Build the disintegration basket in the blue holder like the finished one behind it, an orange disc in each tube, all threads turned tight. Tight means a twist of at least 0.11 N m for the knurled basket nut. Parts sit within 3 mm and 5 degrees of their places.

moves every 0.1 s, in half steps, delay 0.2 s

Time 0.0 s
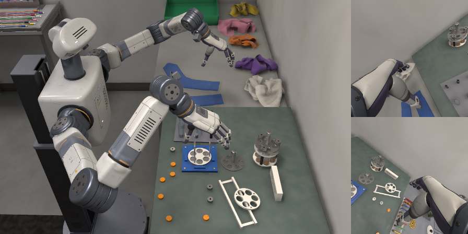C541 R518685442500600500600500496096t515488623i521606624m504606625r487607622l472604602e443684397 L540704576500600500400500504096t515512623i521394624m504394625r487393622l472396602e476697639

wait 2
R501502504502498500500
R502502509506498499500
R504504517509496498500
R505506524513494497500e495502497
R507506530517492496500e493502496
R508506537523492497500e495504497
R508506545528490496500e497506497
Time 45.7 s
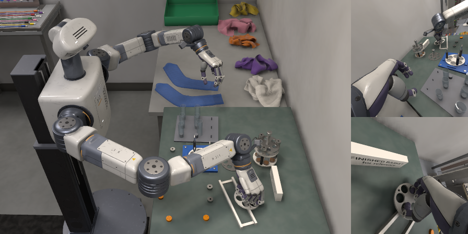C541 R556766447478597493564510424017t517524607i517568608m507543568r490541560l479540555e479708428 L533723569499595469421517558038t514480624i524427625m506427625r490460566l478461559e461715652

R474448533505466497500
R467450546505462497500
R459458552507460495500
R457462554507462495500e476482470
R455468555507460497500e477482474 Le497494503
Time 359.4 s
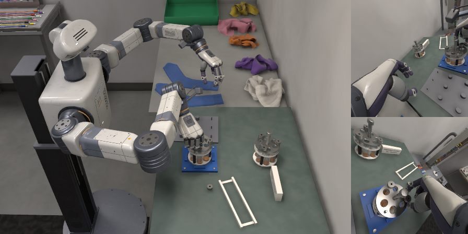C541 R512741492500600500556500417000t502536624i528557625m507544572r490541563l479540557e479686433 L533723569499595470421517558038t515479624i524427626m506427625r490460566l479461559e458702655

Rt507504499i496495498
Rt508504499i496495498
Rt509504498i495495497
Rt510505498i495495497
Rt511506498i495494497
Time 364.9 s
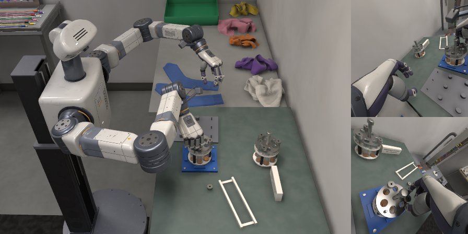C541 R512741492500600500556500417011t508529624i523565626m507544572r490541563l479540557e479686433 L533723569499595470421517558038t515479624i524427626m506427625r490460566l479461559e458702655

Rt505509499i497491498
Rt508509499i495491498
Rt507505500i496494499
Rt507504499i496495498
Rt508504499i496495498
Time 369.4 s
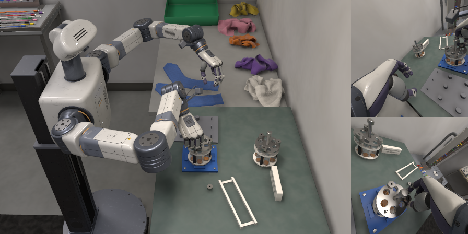C541 R512741492500600500556500417000t503537624i526557626m507544572r490541563l479540557e479686433 L533723569499595470421517558038t515479624i524427626m506427625r490460566l479461559e458702655

Rt510504498i494496497
Rt511504499i494495498
Rt512506498i495494498
Rt512507498
Rt511508498
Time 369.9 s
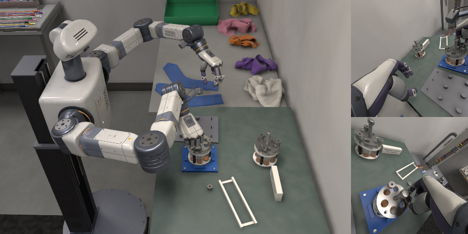C541 R512741492500600500556500417004t507533623i519560625m507544572r490541563l479540557e479686433 L533723569499595470421517558038t515479624i524427626m506427625r490460566l479461559e458702655

Rt508498500i498503500
Rt507496500i498506500
Rt505496500
Rt496498500i504502500
Rt489501500i510499500
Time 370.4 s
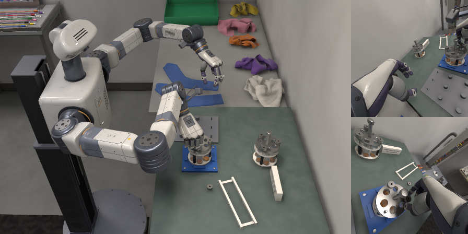C541 R512741492500600500556500417012t516528624i515565625m507544572r490541563l479540557e479686433 L533723569499595470421517558038t515479624i524427626m506427625r490460566l479461559e458702655

Rt486505500i513495500
Rt489507500i510493500
Rt496508500i503493499
Rt503509500i497492499
Rt507509499i495491498
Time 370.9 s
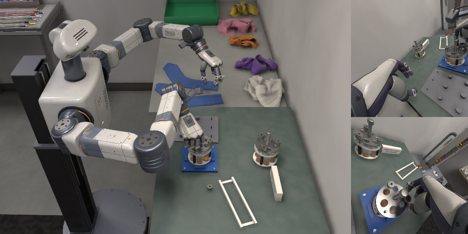C541 R512741492500600500556500417005t501533624i529560626m507544572r490541563l479540557e479686433 L533723569499595470421517558038t515479624i524427626m506427625r490460566l479461559e458702655

Rt508505500i496494499
Rt508505499
Rt508504499i496495498
Rt508504498i495495497
Rt509505498i495495497
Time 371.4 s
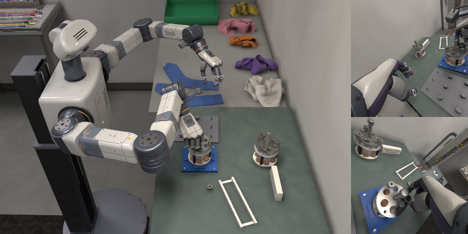C541 R512741492500600500556500417000t504536624i526557626m507544572r490541563l479540557e479686433 L533723569499595470421517558038t515479624i524427626m506427625r490460566l479461559e458702655

Rt510506498i495495498
Rt511507498i495495498
Rt510507498i495494498
Rt510507498
Rt507499500i497501500
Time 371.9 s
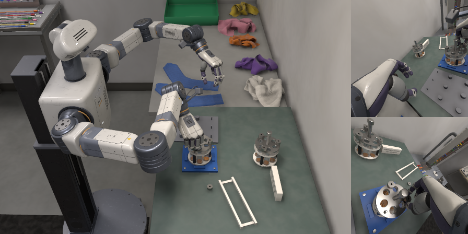C541 R512741492500600500556500417005t509533624i519561626m507544572r490541563l479540557e479686433 L533723569499595470421517558038t515479624i524427626m506427625r490460566l479461559e458702655

Rt507496500i498504500
Rt506496500i499505500
Rt499497500i502503500
Rt491500500i508500500
Rt486504500i512497500
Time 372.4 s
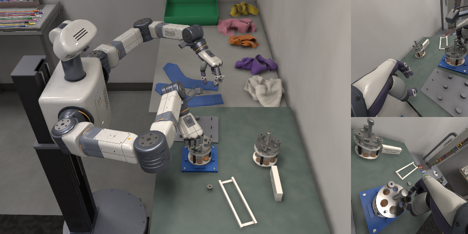C541 R512741492500600500556500417012t517528624i515565626m507544572r490541563l479540557e479686433 L533723569499595470421517558038t515479624i524427626m506427625r490460566l479461559e458702655

Rt486507500i512494500
Rt493507500i506493499
Rt501508500i500492499
Rt507509499i496491498
Rt507508499i495492498
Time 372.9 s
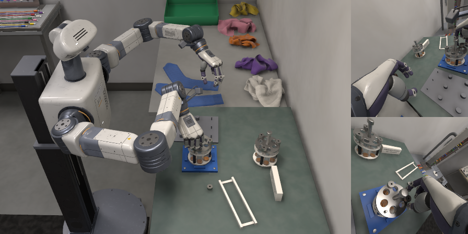C541 R512741492500600500556500417001t501535624i529558625m507544572r490541563l479540557e479686433 L533723569499595470421517558038t515479624i524427626m506427625r490460566l479461559e458702655

Rt507505499i496495498
Rt508504499i496495498
Rt509504499i496496498
Rt510505499i495496498
Rt509505498i494496498
Rt509506498i494495498
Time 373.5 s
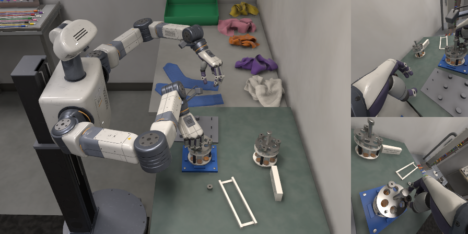C541 R512741492500600500556500417001t506535624i524558625m507544572r490541563l479540557e479686433 L533723569499595469421517558038t515479624i524427626m506427625r490460566l479461559e458702655

Rt510506498i495495498
hold
Rt504505498
Rt500500499i499500500
Rt499493501i499507501
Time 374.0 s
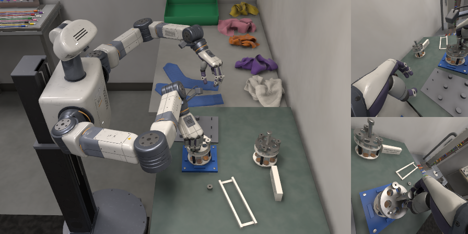C541 R512741492500600500556500417000t517537623i517557624m507544572r490541563l479540557e479686433 L533723569499595470421517558038t515479624i524427626m506427625r490460566l479461559e458702655

Rt498489501i498511501
hold
hold
Ri500501500
Rt499499500
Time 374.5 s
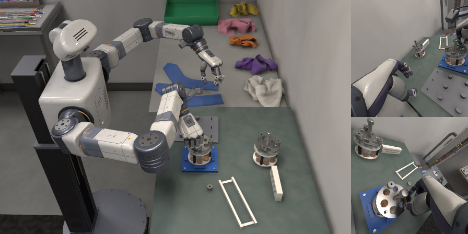C541 R512741492500600500556500417011t517529623i515566625m507544572r490541563l479540557e479686433 L533723569499595470421517558038t515479624i524427626m506427625r490460566l479461559e458702655

Rt500500501
Rt499500501m500500501r500499501
Rt499500501m499500502r500500502l500499502
hold
Rt499504500i500496500r500499502l500499502
Rt500505500
Rt500505500i500496500
Rt500504500i499500500
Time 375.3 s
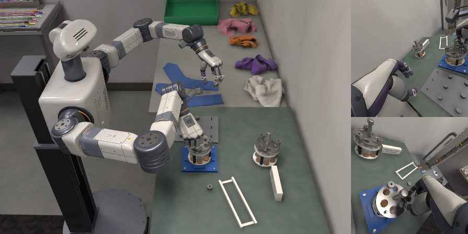C541 R512741492500600500556500417010t515530624i515565625m506544574r490540566l479539559e479686433 L533723569499595470421517558038t515479624i524427626m506427625r490460566l479461559e458702655

Rt500502499i500497499
Rt500506498i501492498m500499497r500500498l500500498
Rm500500497r500500497
Rt501506498m500500497l501500497
Rm500500497r500500497
Rm500500497r500500497l501501497
Rm500500497
Rm500500497r500500497l500500498
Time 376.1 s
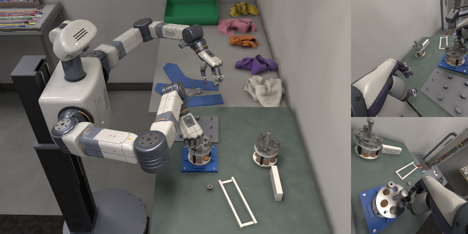C541 R512741492500600500556500417007t515531624i515563625m506544570r491540562l479539556e479686433 L533723569499595470421517558038t515479624i524427626m506427625r490460566l479461559e458702655

Rm500500497l500500498
hold
Rm500500498r499501499l500501499
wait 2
Rr500501499l500501499
hold
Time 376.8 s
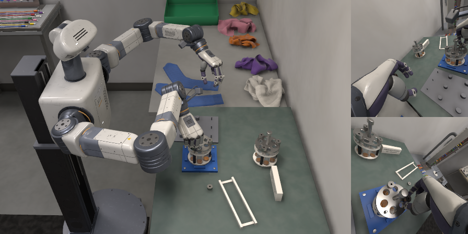C541 R512741492500600500556500417007t515531624i515563625m506544565r490541558l478541552e479686433 L533723569499595470421517558038t515479624i524427626m506427625r490460566l479461559e458702655

hold
Rt500503499i500497499m500500501r500499502l500499501
Rt500496500i500504500m500500502r500499503l500499502
Rt499495500i502505500m500500503r500499503l500499503
Rt493497500i506503500m500500503r500500503
Rt488502500i511498500m500500503l501500502
Rt486506500i512494500r500500502
Rt491508500i508493500m500500502l501500501
